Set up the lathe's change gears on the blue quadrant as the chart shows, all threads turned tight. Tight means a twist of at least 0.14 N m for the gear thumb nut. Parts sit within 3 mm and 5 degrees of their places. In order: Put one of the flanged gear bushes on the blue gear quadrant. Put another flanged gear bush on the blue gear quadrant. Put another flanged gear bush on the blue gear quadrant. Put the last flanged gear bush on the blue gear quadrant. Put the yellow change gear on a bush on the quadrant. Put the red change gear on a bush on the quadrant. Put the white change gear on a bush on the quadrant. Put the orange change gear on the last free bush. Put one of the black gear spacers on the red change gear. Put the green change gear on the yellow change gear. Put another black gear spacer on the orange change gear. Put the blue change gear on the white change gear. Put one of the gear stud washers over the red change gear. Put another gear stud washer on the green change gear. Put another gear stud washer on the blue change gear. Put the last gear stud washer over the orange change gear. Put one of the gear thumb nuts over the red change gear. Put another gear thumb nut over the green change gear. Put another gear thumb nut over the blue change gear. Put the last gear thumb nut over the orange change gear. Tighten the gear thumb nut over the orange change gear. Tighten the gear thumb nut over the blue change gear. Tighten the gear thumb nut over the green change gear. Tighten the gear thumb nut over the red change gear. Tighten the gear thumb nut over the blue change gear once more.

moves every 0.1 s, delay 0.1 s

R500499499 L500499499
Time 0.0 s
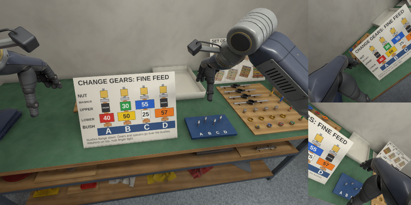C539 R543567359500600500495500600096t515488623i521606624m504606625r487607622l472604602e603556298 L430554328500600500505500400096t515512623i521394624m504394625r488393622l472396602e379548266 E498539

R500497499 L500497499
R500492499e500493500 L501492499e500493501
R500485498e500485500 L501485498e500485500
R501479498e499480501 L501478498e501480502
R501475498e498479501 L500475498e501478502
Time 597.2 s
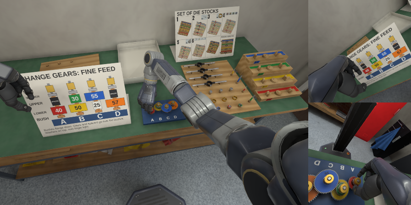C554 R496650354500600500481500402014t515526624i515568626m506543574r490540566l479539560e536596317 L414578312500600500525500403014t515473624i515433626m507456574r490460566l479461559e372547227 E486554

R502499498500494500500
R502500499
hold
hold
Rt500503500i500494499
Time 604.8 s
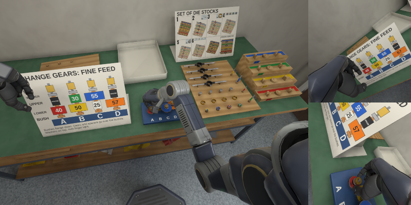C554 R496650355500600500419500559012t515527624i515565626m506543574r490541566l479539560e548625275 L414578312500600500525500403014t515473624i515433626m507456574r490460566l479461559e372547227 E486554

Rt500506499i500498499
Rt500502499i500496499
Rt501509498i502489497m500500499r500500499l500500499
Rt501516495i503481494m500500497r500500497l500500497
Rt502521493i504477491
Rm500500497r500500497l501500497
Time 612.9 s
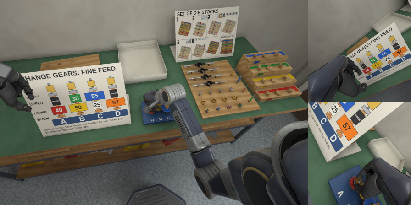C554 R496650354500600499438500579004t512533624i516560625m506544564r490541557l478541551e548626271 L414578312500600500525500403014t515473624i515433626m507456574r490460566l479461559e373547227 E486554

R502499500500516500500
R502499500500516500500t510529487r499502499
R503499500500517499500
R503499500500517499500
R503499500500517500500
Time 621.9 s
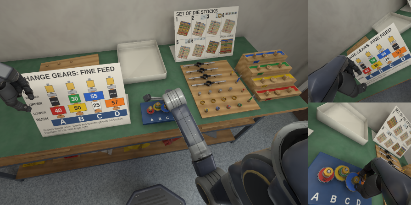C554 R517650358501600501510499600001t514535623i516558625m507545563r490543556l478542551e547627265 L414578312499600500525500403014t515473624i515433626m507456574r490460566l479461559e371547227 E486554

hold
R499500499500500500500 B500500500
hold
Rt504524489i505475487
R493498499
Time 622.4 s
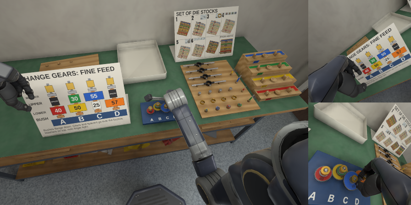C554 R519651358501600501511499599000t515542621i517552623m507545563r489543556l478542551e547627265 L414578312499600500525500403014t515473624i515433626m507456574r490460566l479461559e371547227 E486554

hold
Rt505515493i504482491m500499501r500499501l500500501
Rt503501499i501497498m500499505r500499502
Rt502485503i499513502m499500506r501497506l501498504
Rt502482503i499517502m499499509r500499506l501498507
Rt503482503i498517502r500499504l501498506
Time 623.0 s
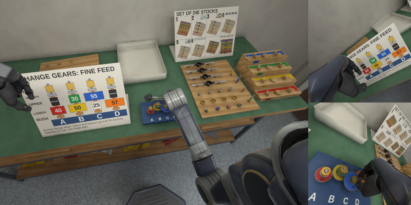C554 R518650358501600501511499599000t512541621i517555624m507544567r490541559l478541553e547627265 L414578312499600500525500403014t515473624i515433626m507456574r490460566l479461559e372547227 E486554

Ri498508501m500499504r500500502
Rt500498500i499501500r500500502l500500502
Rt500501500m500500501r500500502
Rr500500502
Rt500501500i500499500
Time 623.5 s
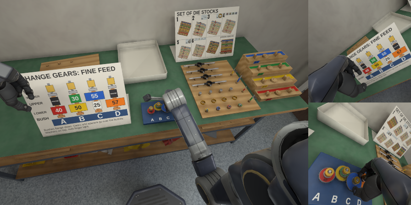C554 R517650358501600501510499600017t515524624i515570625m506543574r490541564l478539559e548627265 L414578312500600500525500403014t515473624i515433626m507456574r490460566l479461559e372547227 E486554

Rr500500501
hold
Ri500499500
Rt500503500i500497500
Rt500499500i500499500
Rt500504499i500495499
Rt500500501i499500500
R499499500500489501500i500501500
R496499500499475501500t500499501
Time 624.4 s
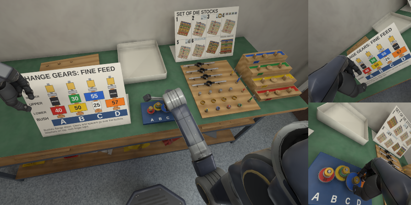C554 R517650358501600501510499600012t515527624i515566625m506543574r490540566l478539560e548627265 L414578312500600500525500403014t515473624i515433626m507456574r490460566l479461559e372547227 E486554

R496499499499465500500
R498499499500458500500
R501499499501458501500
R501499499501463501500
R501499499500476501500
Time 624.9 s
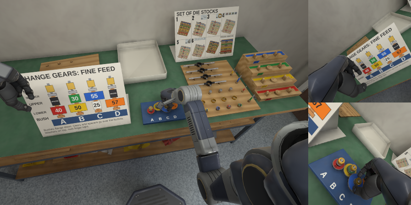C554 R516650358500600500448500585015t515526625i515568625m506543574r490540566l478539560e548627267 L414578312500600500525500403014t515473624i515433626m507456574r490460566l479461559e372547227 E486554

hold
R501500499500498500500
hold
hold
hold
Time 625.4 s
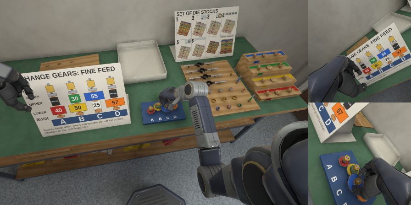C554 R516650358500600500431500572015t515526625i515568625m506543574r490540566l478539560e549626270 L414578312500600500525500403014t515473624i515433626m507456574r490460566l479461559e372547227 E486554

Rt500503499
Rt500507499i500496500
R501499499t500506500
Ri500496500
Rt500498500i500496500
Ri500496500
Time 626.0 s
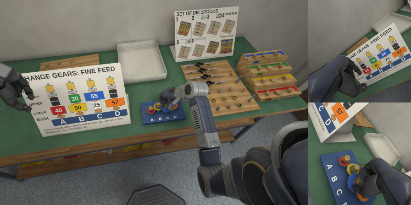C554 R516650358500600500431500572008t515531625i515565625m506543574r490540566l478539560e549626270 L414578312500600500525500403014t515473624i515433626m507456574r490460566l479461559e372547227 E486554

Rt500503499i500499500
Rt501517496i502487496m500500498r500500499l501500499
Rt503528490i504476490m500500497r500500497l501500497
Rt504533486i506470485m500500497
Rt503531486m500500497r500500497l501500497
Rt503531486i506470485m500500497r500500497
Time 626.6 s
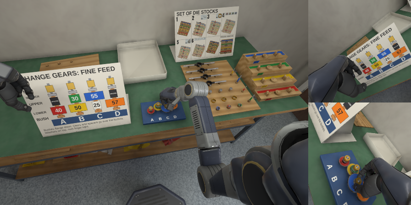C554 R516650358500600500431500572004t515533624i515561625m506544571r490540563l479539557e549626270 L414578312500600500525500403014t515473624i515433626m507456574r490460566l479461559e372547227 E486554

Ri505471486m500500497l500500498
Rt502523491i504479491m500500497r500500497l500500498
Rt501515495i501487495m500500497l500500498
R501499500500505500500t501517494i501484494m500500497r500501497l500501498
R501499500500511500500t501515495i502485495m500500497l500501498
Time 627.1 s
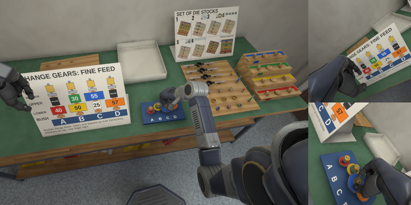C554 R516650358500600500432500573005t515533624i516562625m506544567r490540559l479540554e549626270 L414578312500600500525500403014t515473624i515433626m507456574r490460566l479461559e372547227 E486554

R501499499500515500500t501519494i503482494m500500497r500501498l500501498
R501499499500516500500m500501498r500501499
R501500500500516500500t503519494l500501499
R501500500500516500500m500501499r499501499
R502499500500516500500
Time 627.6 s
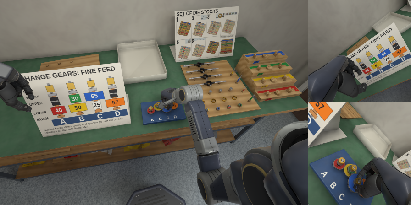C554 R516650358500600500455500589005t512532624i516561625m506545563r490542557l478541551e548627267 L414578312500600500525500403014t515473624i515433626m507456574r490460566l479461559e372547227 E486554

R502500500501516500500t507522493i503481493r500501499
R502500500501516500500t508525491i503478491
R502499499500516500500t509529488i504476489r500501500
R502500499500517500500t510532486i505473488
R500500499500516500500t510529488i505476489
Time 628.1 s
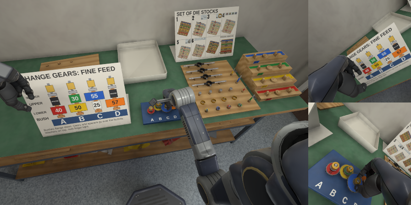C554 R516650358500600500483500599005t511533624i516560625m506545562r490543556l478542551e548627265 L414578312500600500525500403014t515473624i515433626m507456574r490460566l479461559e372547227 E486554

R500500499500516500500t510531487i505474488
R500500499499516500500t511532485i505472486
R498499499500511500500i506473487
Rt511531486i505473487
hold
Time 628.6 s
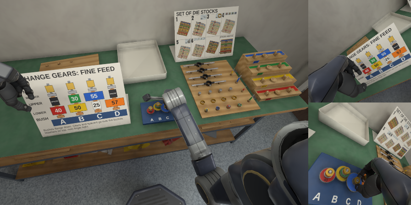C554 R516650358500600501509499600003t511535623i516560625m506545562r490543556l478542551e547627266 L414578312499600500525500403014t515473624i515433626m507456574r490460566l479461559e372547227 E486554

hold
R500499499500500500500
Rt513531485
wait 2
R496499500
hold
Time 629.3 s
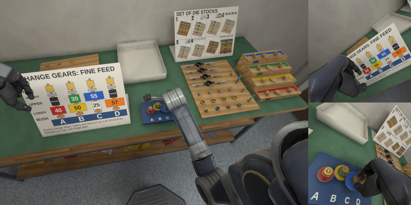C554 R518650358501600500510500599000t514538623i516557624m506545562r490543556l478542551e547627266 L414578312499600500525500403014t515473624i515433626m507456574r490460566l479461559e372547227 E486554

Rt505519491i505478489
Rt505516492i505479489
Rt506515491i505480489
Rt506506496i504487494m500500502r500499502l500499501
Rt504489502i501502500m500500504r500498504l501498505
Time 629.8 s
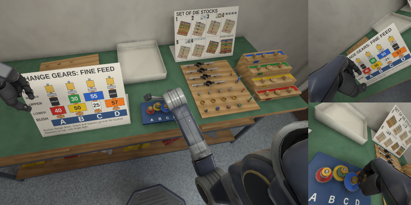C554 R518650358501600501511499599000t511549618i517554623m506545562r490543556l478542551e547627265 L414578312499600500525500403014t515473624i515433626m507456574r490460566l479461559e372547227 E486554

Rt503476505i498515503m500497508r500498508
Rt501472506i497517503m500498508r500499505l501499506
Rt505472506i497513502m500500507
Rt508477505i499503500r500500502l500499502
Rt503495502r500500502l500500502
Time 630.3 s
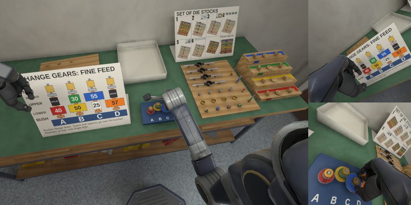C554 R517650358500600501510499600017t513525623i516571626m506543572r490541563l479539558e547627265 L414578312499600500525500403014t515473624i515433626m507456574r490460566l479461559e372547227 E486554

Rt500505500r500500502l500500501
Rt499508500
Ri499499500
hold
hold
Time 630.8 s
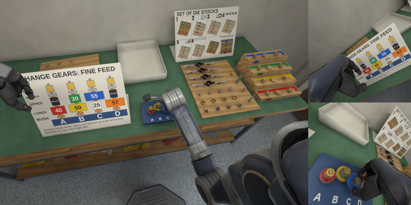C554 R516650358500600501509499600018t515524624i515570626m506544574r490541566l479539560e547627266 L414578312500600500525500403014t515473624i515433626m507456574r490460566l479461559e372547227 E486554

Rt500501500i500499500
hold
R501500499500498500500t500501500
R499500499499487500500
R498499499499474501500
R499499499500463501500
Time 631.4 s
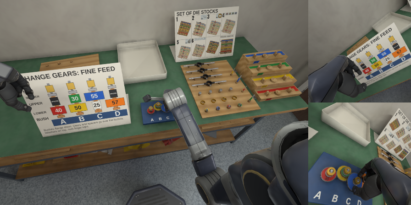C554 R516650358501600500501500600016t515525624i515569626m506544574r490541566l479539560e548627266 L414578312500600500525500403014t515473624i515433626m507456574r490460566l479461559e372547227 E486554

R501500499500458501500
R501500499501459500500
R501499500501465500500
R500499499500479501500
R501499499500492501500
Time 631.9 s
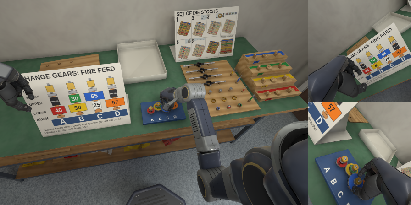C554 R515650358501600500436500577016t515526624i515569626m506544574r490541566l479539560e548626269 L414578312500600500525500403014t515473624i515433626m507456574r490460566l479461559e372547227 E486554

R501500498
hold
hold
hold
R501500500500497500500
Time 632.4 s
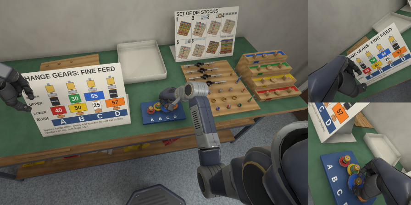C554 R516650358500600500431500572016t515526624i515569626m506544574r490541566l479539560e549626270 L414578312500600500525500403014t515473624i515433626m507456574r490460566l479461559e372547227 E486554

R501499500500495500500
R501499500500499500500
R501499499500504500500
R501499499500504500500t500501500
R501499499
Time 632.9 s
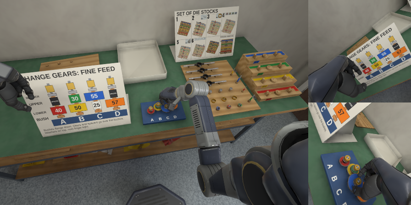C554 R516650358500600500430500571016t515526624i515569626m506544574r490541566l479539560e549626271 L414578312500600500525500403014t515473624i515433626m507456574r490460566l479461559e372547227 E486554

hold
hold
Rt499505500i500494500
hold
Rt500505500i501493500
Rt500505500i500493500
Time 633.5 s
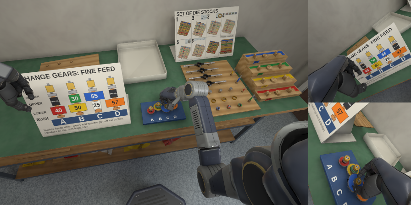C554 R516650358500600500431500572010t515530625i515565626m506544574r490541566l479539560e549626270 L414578312500600500525500403014t515473624i515433626m507456574r490460566l479461559e372547227 E486554

Rt500501499i500497499
Rt501512496i502486495m500500499r500500499l500500499
Rt503524491i505475489m500500497r500500497l501500497
Rt504532486i507468484
Rm500500497r500500497l501501497
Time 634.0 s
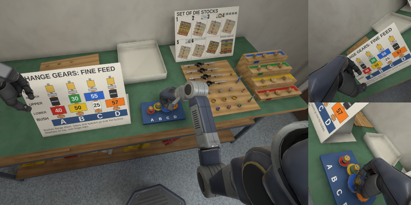C554 R516650358500600500431500572005t516532624i521560626m506544572r490541564l479539558e549626270 L414578312500600500525500403014t515473624i515433626m507456574r490460566l479461559e372547227 E486554

Ri501470485m500500497r500500497
Rm500500497l500500498
Rt506530487m500500497r500500497l500500498
R504499502500504500500
R504499502500511500500t506530486m500500497r500501497l500501498
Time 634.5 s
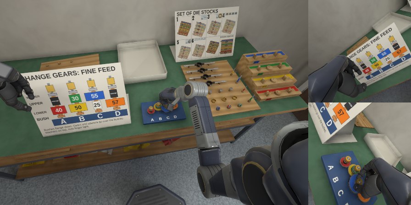C554 R515650357500600499431500572004t514533624i517559625m507544567r490540559l479540554e549626270 L414578312500600500525500403014t515473624i515433626m507456574r490460566l479461559e372547227 E486554

R503499502501515499500
R504499502501517499500t507531486m500500497l500501498
R503499501501517500500m500501498r499501499
R504499501501517500500
R504499501500517500500
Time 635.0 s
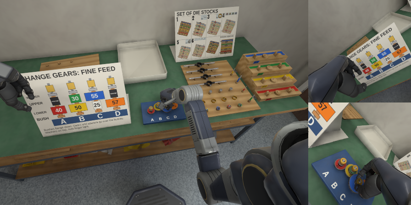C554 R515650358500600500453500588004t512533624i517559625m507545563r490542557l478541551e549627267 L414578312500600500525500403014t515473624i515433626m507456574r490460566l479461559e373547227 E486554

R504499502500517499500t510531486i504471486m500500499r500501499l500501499
R507499502501518499500t502526488
R509499501501518499500t497517492i504474486
R509499500500517499500
R509499500500517499500t492491505i498506502m500499512r500497510l501497509
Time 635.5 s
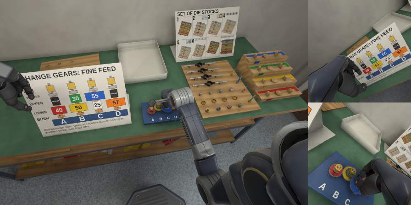C554 R515650358500600500481500598000t523547620i518553624m507545562r490543556l478542551e549627265 L414578312500600500525500403014t515473624i515433626m507456574r490460566l479461559e373547227 E486554

R509500500500518499500t492493505
R509500499500518499500t492495504r500499508
R508501498499514500500t492498502
Rt493505497i502486495m500500499r500501499l500500499
R507502499500502499500t494516491i504475489m500500497r500500497l500500497
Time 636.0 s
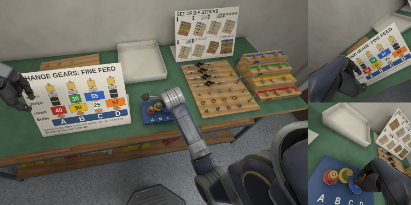C554 R515649358499600500508500600000t524546623i516560626m507544574r490540566l479539559e548627267 L414578312500600500525500403014t515473624i515433626m507456574r490460566l479461559e373547227 E486554

Rt496523486i506468483l501500497
Rt496522488i505471484m500500497r500500497l501501497
R501499498500500500500t495519489m500500497r500500497
Ri505472485m500500497r500500497l500500498
R502499497m500500497r500500497l500500498
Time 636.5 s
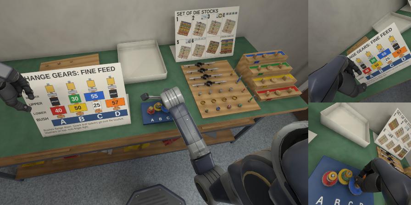C554 R514649359500600501508499600000t524552620i516555624m507544569r490540561l479540555e547627266 L414578311500600500525500403014t515473624i515433626m507456574r490460566l479461559e373547227 E486554

Rm500500497l500501498
Rt496514492i505474487l500500499
Rt494502498i503486493m500500502r500500502l501500501
Rt492483503i500504499m500498504r500498503l501498503
Rt491474504i498513501m500498505r500500506l500499505
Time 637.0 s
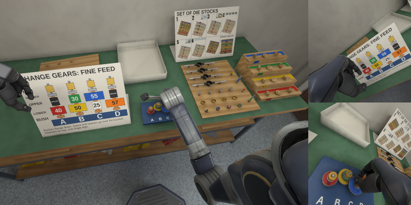C554 R514649359500600501508499600000t524550620i517556624m507544568r490540560l479540554e547627267 L414578311500600500525500403014t515473624i515433626m507456574r490460566l479461559e372547227 E486554

Ri498513502m500499504l500500504
Rt491477504r500501503
Rt493486502m499501502l500500502
Rt499497501r500500501
Rt501502500
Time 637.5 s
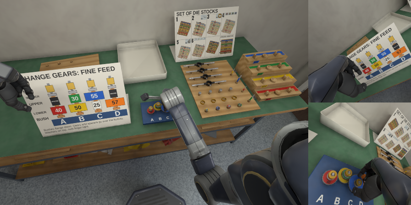C554 R514649359500600501508499600020t513521624i515569626m506543573r490540565l479539559e547627267 L414578312500600500525500403014t515473624i515433626m507456574r490460566l479461559e372547227 E486554

Rt502504500m500501501
Rt501503500
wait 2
Rt500501500i500499500
hold
R502500499500495500500
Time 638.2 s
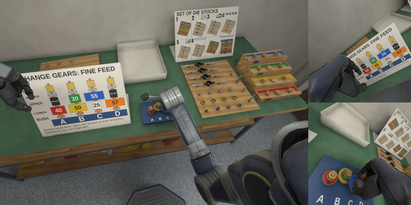C554 R514649359500600501508499600016t515526624i515569626m506544574r490540566l479539560e547627267 L414578312500600500525500403014t515473624i515433626m507456574r490460566l479461559e372547227 E486554

R504501498499483500500
R505502497499470500500
R504501498500460500500
R502500499500458500500
R502499500500461501500
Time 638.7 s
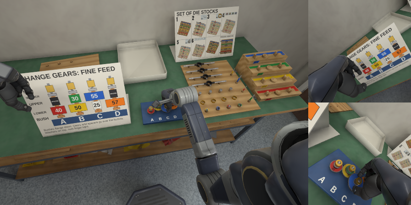C554 R516650358501600500461501592015t515526624i515569626m506544574r490540566l479539560e548627266 L414578312500600500525500403014t515473624i515433626m507456574r490460566l479461559e372547227 E486554

R501499500501470501500
R501499499501484501500
hold
hold
hold
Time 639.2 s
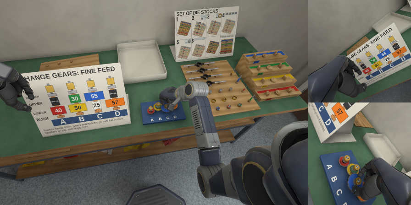C554 R516650358500600500431500572015t515526624i515569626m506544574r490540566l479539560e548626270 L414578312500600500525500403014t515473624i515433626m507456574r490460566l479461559e372547227 E486554

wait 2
Rt500505500i500494500
hold
Rt500505500i500493500
Rt500504500i500493500
Rt500502499i500495499
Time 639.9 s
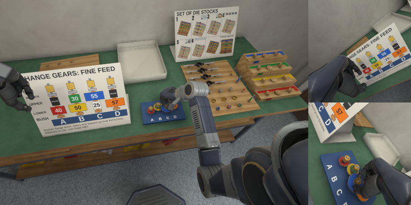C554 R516650358500600500431500572008t515530625i515564626m506544574r490540566l479539560e548626270 L414578312500600500525500403014t515473624i515433626m507456574r490460566l479461559e372547227 E486554

Rt501515495i503483494m500500498r500500498l500500498
Rt502526489i505473487m500500497r500500497l501500497
Rt503531487i506468484m500500497r500500497
Rt503529488i505470486m500500497r500500497l501501497
Rm500500497r500500497
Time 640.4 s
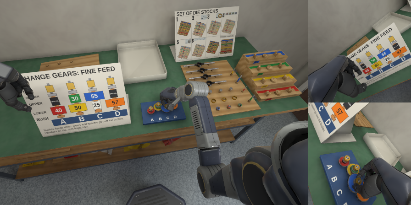C554 R516650358500600500431500572005t516532624i517560626m506544571r490540563l479539557e548626270 L414578312500600500525500403014t515473624i515433626m507456574r490460566l479461559e372547227 E486554

Rt503530487i505469485m500500497r500500497l500500498
Rt502525490i504474488m500500497r500500497l500500498
R501499500500503500500t502516494i503482493m500500497l500500498
R501499500500509499500t501513496i501485495m500500497r500501497l500501498
R501499499500514499500m500500497l500501498
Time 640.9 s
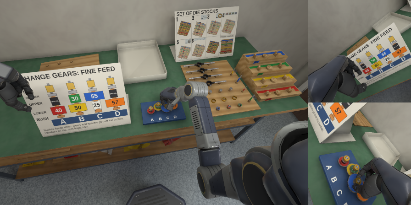C554 R516650358500600500434500575006t516532624i517561626m506544567r491540559l479540553e548626270 L414578312500600500525500403014t515473624i515433626m507456574r490460566l479461559e372547227 E486554

R502499499500516500500m500500497
R502499499500516500500t502514496r499501499l500501499
R502499500500516500500t504517494i503482493m500501498
R502499499500516500500t505521493i504479492m500501499r499502499
R502499499500516500500t506524491i504476490
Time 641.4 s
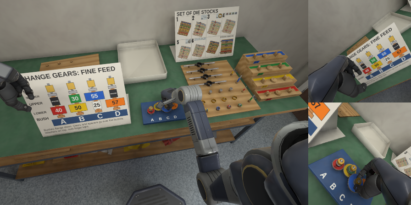C554 R516650358500600500458500591006t513532624i516560626m506545563r490542556l478541551e548627266 L414578312500600500525500403014t515473624i515433626m507456574r490460566l479461559e372547227 E486554

R502499499500516500500t507527490i504474488
R500499499500516500500t508528488i501472486
R500499499501516500500t509530487i499470484
R502499500500516499500
R503499500500516499500t514531486i505471485
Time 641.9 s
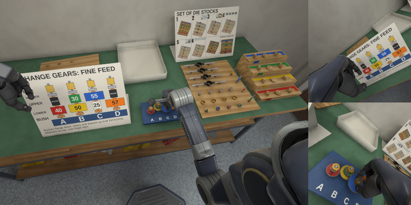C554 R515650358500600500487500599005t509532624i517559625m506545562r490543556l478541551e548627265 L414578312500600500525500403014t515473624i515433626m507456574r490460566l479461559e373547227 E486554

R504499500500517500500t515532486
R505499500500515500500t514531486i505472486
R505499500
Rt496519490i505474486
Rt494511495i505474487
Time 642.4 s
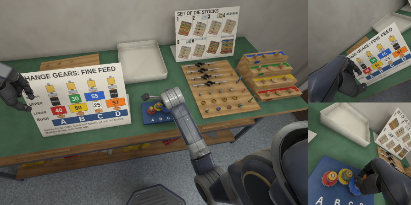C554 R515650359500600501509499600000t525550617i517554623m506545562r490543556l478541551e548627266 L414578312500600500525500403014t515473624i515433626m507456574r490460566l479461559e373547226 E486554

hold
R502499498500500500500
Rt494513494i505472486
Rt495514493i505473485
Ri506472485
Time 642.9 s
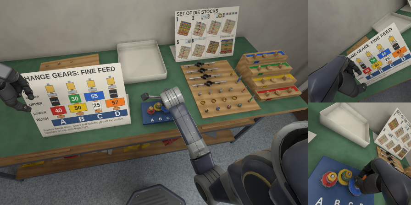C554 R514650359499600501509499600000t524550619i517553624m506545562r490543556l478541551e547627267 L414578311500600500525500403014t515473624i515433626m507456574r490460566l479461559e373547227 E486554

Rt496514493
Rt494505498i503483492m500499503r500499502l500500501
Rt491488503i500502499m500499504r500498507l500499503
Rt491477504i498515501m500499506r500498506l501498507
Rt490476504i497515501m500500506l501499504
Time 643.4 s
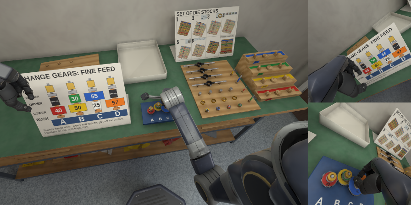C554 R514649359499600501509499600000t525548619i518555624m506544566r490541561l478541553e547627267 L414578311500600500525500403014t515473624i515433626m507456574r490460566l479461559e372547227 E486554

Rt490476504i498512501m500500503r500500502
Rt490483503i499504501m500500502r500500502l500500502
Rt496495501m500500502
Rt500502500r500500502
Rt502505500m500500502r500500502
